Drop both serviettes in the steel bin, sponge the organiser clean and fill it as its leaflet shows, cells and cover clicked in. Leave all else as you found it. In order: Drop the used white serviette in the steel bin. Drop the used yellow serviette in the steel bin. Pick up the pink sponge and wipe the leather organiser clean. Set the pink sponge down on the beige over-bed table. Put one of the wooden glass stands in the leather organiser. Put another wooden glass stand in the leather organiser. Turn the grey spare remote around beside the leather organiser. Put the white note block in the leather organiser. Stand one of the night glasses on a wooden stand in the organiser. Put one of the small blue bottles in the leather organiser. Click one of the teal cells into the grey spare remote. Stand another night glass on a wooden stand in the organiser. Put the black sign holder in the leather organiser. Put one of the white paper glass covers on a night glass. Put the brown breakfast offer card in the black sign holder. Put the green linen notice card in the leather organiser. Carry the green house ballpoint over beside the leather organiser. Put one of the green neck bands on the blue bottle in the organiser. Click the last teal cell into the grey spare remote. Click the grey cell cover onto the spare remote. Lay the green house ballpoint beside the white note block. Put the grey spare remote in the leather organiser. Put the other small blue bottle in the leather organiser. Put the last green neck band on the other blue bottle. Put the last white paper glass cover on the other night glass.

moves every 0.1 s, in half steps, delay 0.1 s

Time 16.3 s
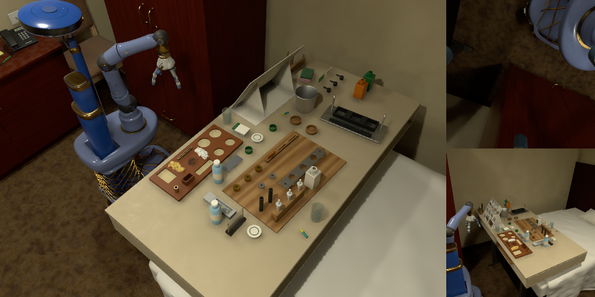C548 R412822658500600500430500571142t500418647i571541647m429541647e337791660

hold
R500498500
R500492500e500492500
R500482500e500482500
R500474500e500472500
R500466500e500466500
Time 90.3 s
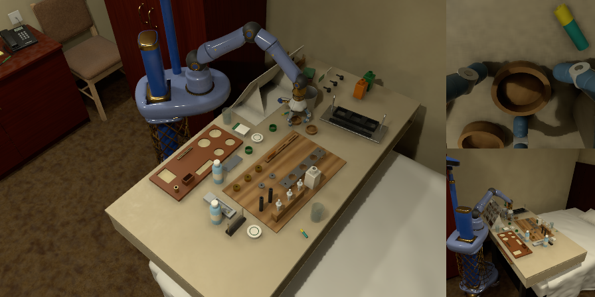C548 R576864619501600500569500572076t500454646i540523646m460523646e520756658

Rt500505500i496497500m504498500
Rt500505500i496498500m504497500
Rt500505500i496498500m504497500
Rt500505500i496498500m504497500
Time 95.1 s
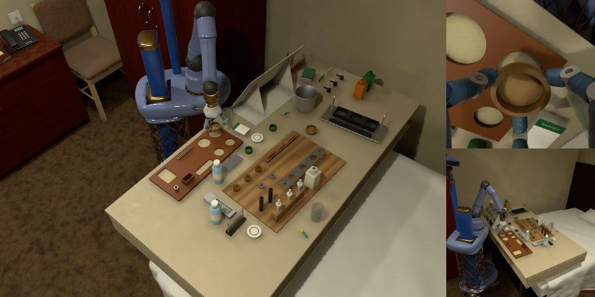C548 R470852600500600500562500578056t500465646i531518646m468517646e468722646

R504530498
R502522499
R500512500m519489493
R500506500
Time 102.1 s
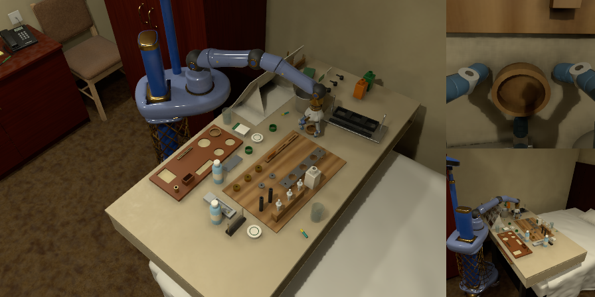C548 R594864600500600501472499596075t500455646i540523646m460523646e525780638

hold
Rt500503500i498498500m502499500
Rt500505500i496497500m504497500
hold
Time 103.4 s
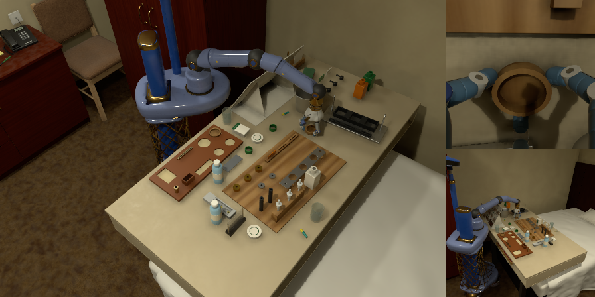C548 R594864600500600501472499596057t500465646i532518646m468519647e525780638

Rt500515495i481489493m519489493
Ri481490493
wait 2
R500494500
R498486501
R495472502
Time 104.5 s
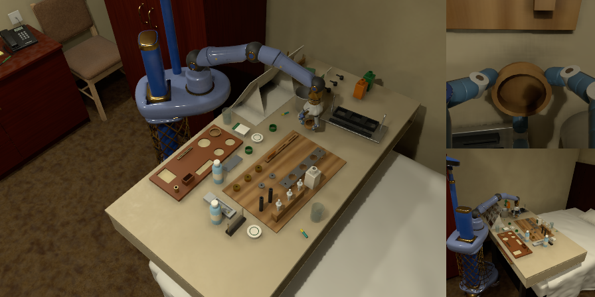C548 R591853602500600501472500596055t500466646i531518646m468518646e523771639

R453402523
R453410523
R458424518
R471448513
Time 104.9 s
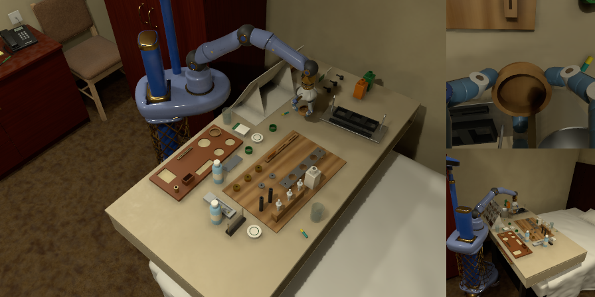C548 R582833607501600500472500596055t500466646i531518646m468518646e515752646

R482466508
R491484504
R496494502
hold
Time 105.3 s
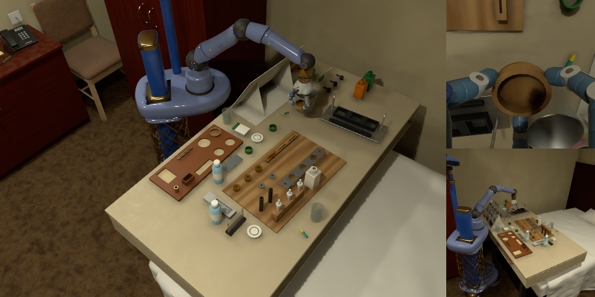C548 R578827608500600501472499596055t500466646i531518646m468518646e510746648

hold
B499499498
B497495491
B494490481
B490485471
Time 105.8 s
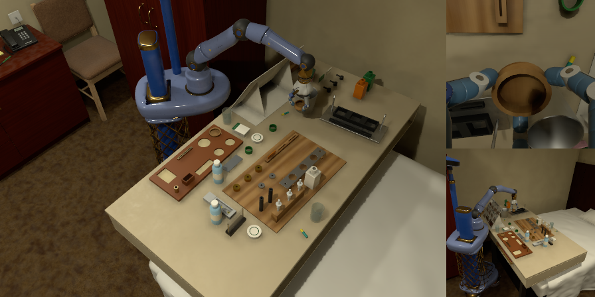C548 R577827606500600501473499596055t500466646i531518646m468518646e509746646

B486479462
B483475453
B480471445
B478468438
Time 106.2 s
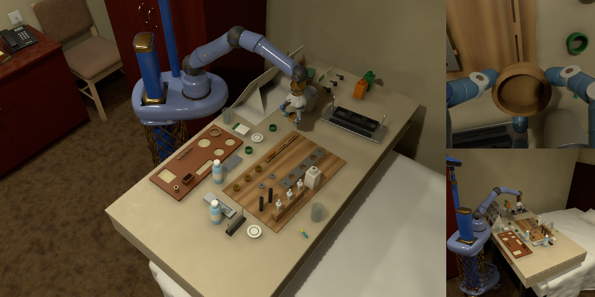C548 R565827582500600501484499599055t500466646i531518646m468518646e502746630

B476465433
B474463429
B472461426
B471460424
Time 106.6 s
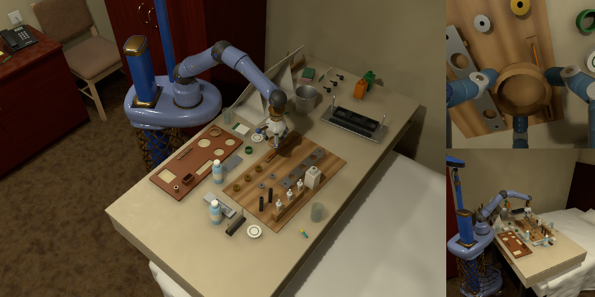C548 R536827543500600501503499600055t500466646i531518646m468518646e484746602

B471460423
B472462425
B473463427
B476465433
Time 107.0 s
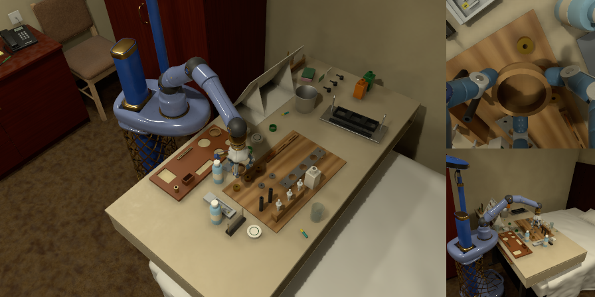C548 R494827505500600501526499597055t500466646i531518646m468518646e456746575

R503498501498500501500 B477466437
R500500500 B479470443
B482474450
B486479460
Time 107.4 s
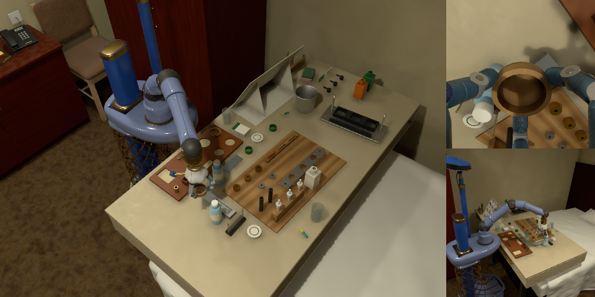C548 R453827482500600500544500590055t500466646i531518646m468518646e430745558

B489483469
B493489479
B496494489
hold
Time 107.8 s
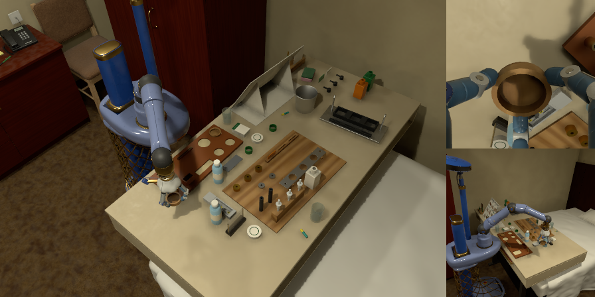C548 R431827473501600500552500585055t500466646i531518646m468518646e415745551

hold
R501500502
R504500514500498500500
R506498528500494500500
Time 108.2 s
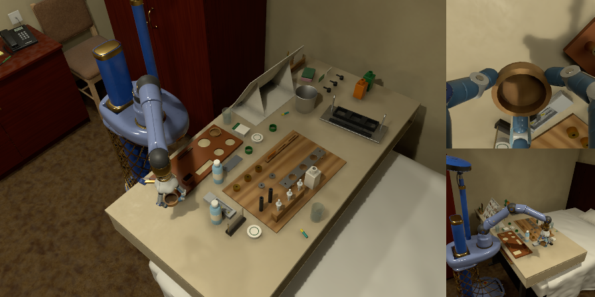C548 R430827473500600500553500585055t500466646i531518646m468518646e414745551

R510498552500490500500
R518498575500486500500
R523500599500482500500
R525502611501480502500
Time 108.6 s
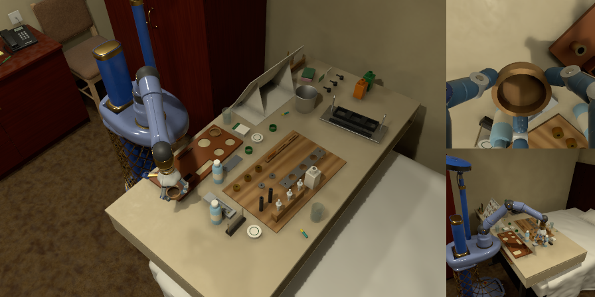C548 R432827484501600500547500588055t500466646i531518646m468518646e414738559

R524506616503480501500
R525510618503478501500
R525514618503478501500
R526516620503478501500m520490493
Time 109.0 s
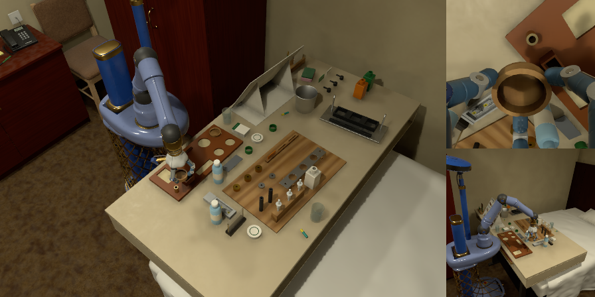C548 R438829508500600500533500595055t500466646i531518646m468518646e411727574

R525520618503480501500
R524524614502480499500
R525528613502478499500
R525530613503478501500
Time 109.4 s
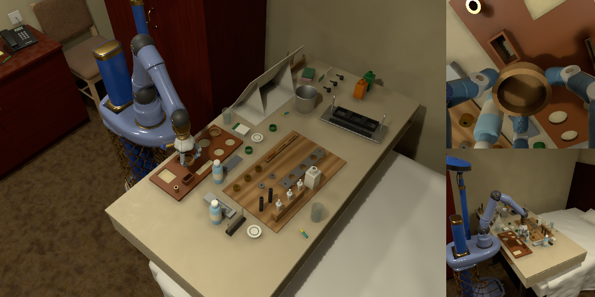C548 R443834533500600500518500598055t500466646i532518646m469518646e408721587

R525534613503480501500
R523538612502480499500
R522540610502480499500
R522540606502482499500
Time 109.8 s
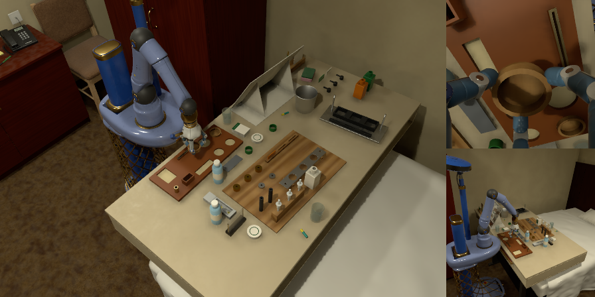C548 R449841558500600500502500600055t500466646i532518646m469518646e407719595

R521538593503484501500
R519534579502486499500
R514526557502490499500
R507516536502494499500
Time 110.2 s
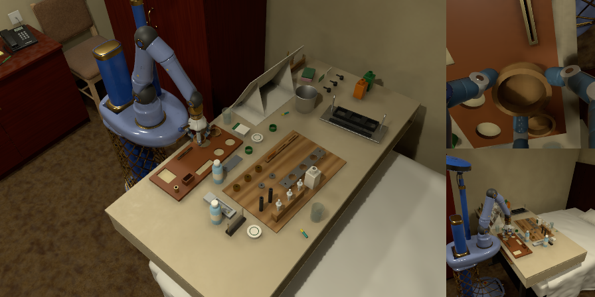C548 R453849578500600500489500599055t500466646i532518646m469518646e411720597

R503508516502496499500t500514496i480491493m519490493
hold
R500498500502500499500
hold
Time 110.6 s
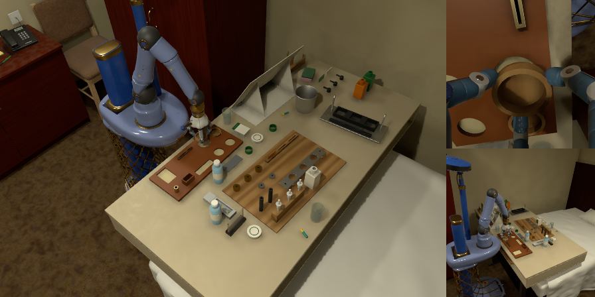C548 R454852583500600501486499599055t500466646i531518646m468518646e413721598

hold
R505510498
R510522498
R512528497
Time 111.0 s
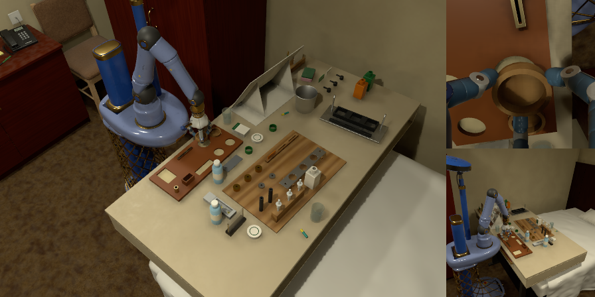C548 R455852583500600501486499599055t500466646i531518646m468518646e414721597

R510526498
R506520499
R502514499
hold
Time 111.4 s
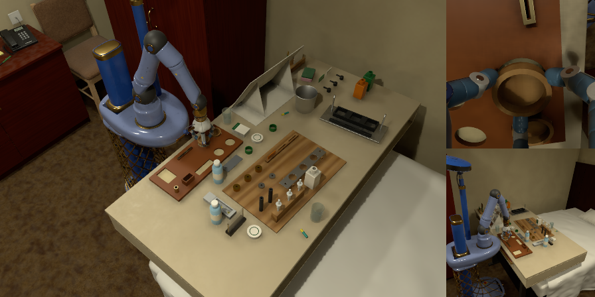C548 R457858582500600502486498599055t500466646i531518646m468518646e420724594

hold
hold
R501500502499500498500
R501502502
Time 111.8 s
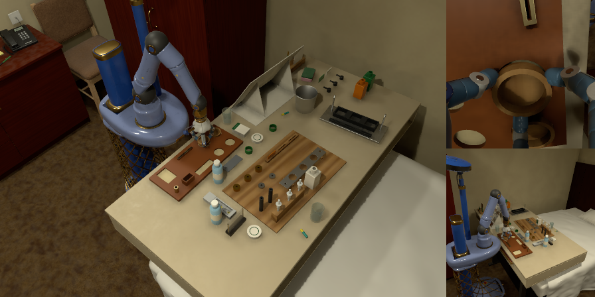C548 R457859582500600502486499599055t500466646i531518646m468518646e421724593

R500506500
R500508500
R500506500
hold
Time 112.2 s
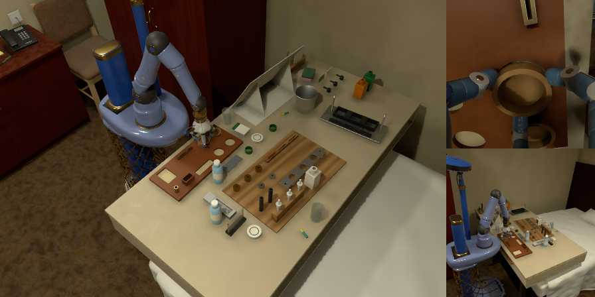C548 R457860582501600501486499599055t500466646i531518646m468518646e422724593

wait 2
Rt500507498i490495497m510495497
Rt500501500i499500500m501500500
Rt500499500i501500500m499500500
Rt500498500i501501500m499500500
Rt500498500i501501500m499501500
Rt500497500i502501500m498501500
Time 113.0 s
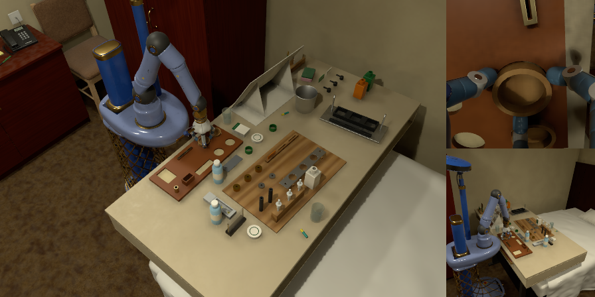C548 R457860582501600501486499599060t500464646i533520646m466519646e422724593

Rt500491500i507504500m494504500
Rt500492500i507504500
Ri505503500m496502500
Ri502501500
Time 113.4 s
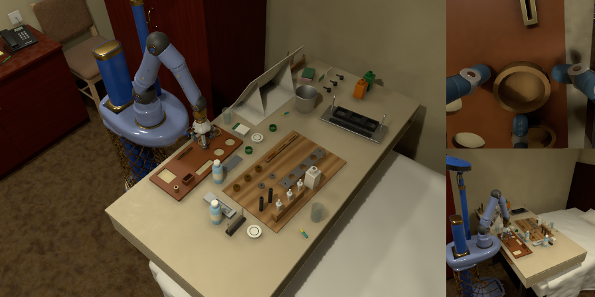C548 R457860582501600501486499599073t500456646i539523646m461522646e422724593

hold
hold
R499494498e498496510
R500486496500502500500t500497500i502501500m498501500
R504474483500506500500
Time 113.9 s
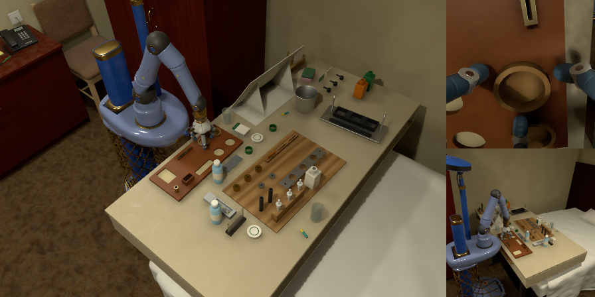C548 R457859582501600501486499599075t500455646i540523646m461522646e422724594

R508464464499510498500
R515454439497516499500m499501500
R522446421497522499500
R525442406497526499500
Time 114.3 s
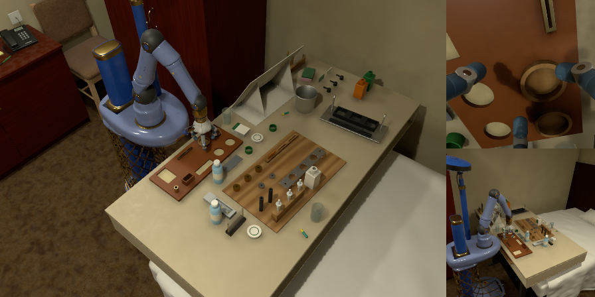C548 R459851573502600500495500600079t500452646i541524646m459523646e417722595

R525440397497528497500
R528440394497528497500
R527442392497528497500
R527444392497528497500
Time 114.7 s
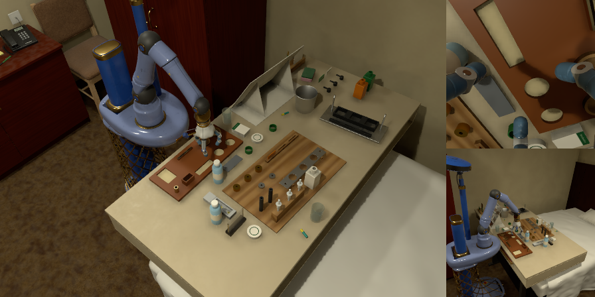C548 R465838551503600498516501599079t500452646i541524646m459524646e414722591

R527448392497530497500
R529458391497530497500
R529470387496530495500
R528494390496530495500
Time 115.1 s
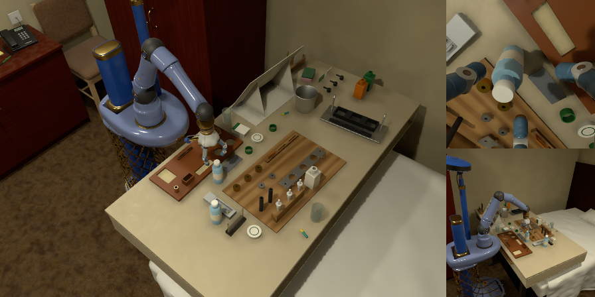C548 R471828527505600495537503593079t500452646i541524646m459524646e418726584

R527518392496530495500
R526544399496528495500
R524562405496526495500
R520568421496522495500
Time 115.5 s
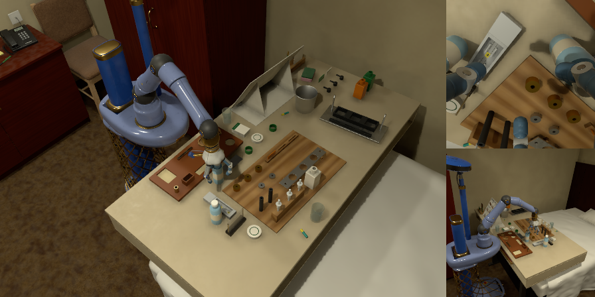C548 R476833504506600493556503583079t500452646i541524646m459524646e427736571

R517566438498518495500e534556457
R512552458498512495500e525544472
R508534473497506497500e514528481
R503516488497504499500
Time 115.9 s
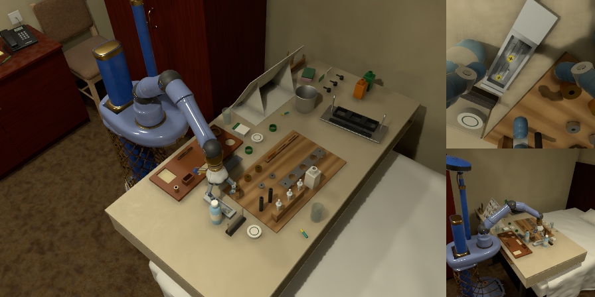C548 R479845492507599491565502576079t500452646i541524646m459524646e434748560

hold
hold
hold
R498510501
